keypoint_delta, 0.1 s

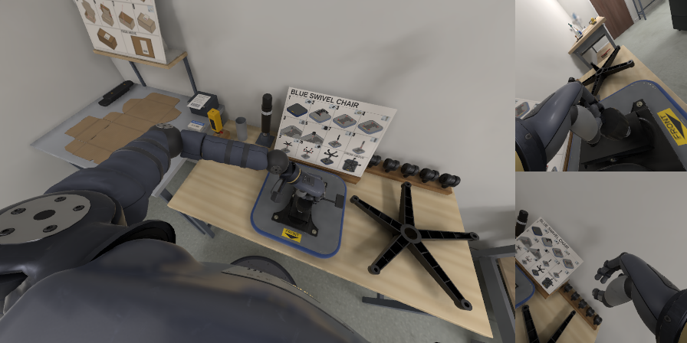R 523 196 222, 1 94 34, 2 -34 94, 17, tips 15 31 124, 23 62 125, 6 63 125, -10 40 66, -21 39 60. L 192 569 244, 23 97 -7, -94 24 26, 0, tips 21 -44 80, 17 -52 126, 6 -44 74, -10 -40 67, -22 -38 60. Base. Head 21 57. Camera 728, 0 84 55, 100 0 0

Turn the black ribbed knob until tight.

R498499500500501495500498503t500500500i500500500m500500500r500500500l500500500 L488500474501500504502500508t500500500i499499500m500500500r500500500l500500500 B500500500 E499500
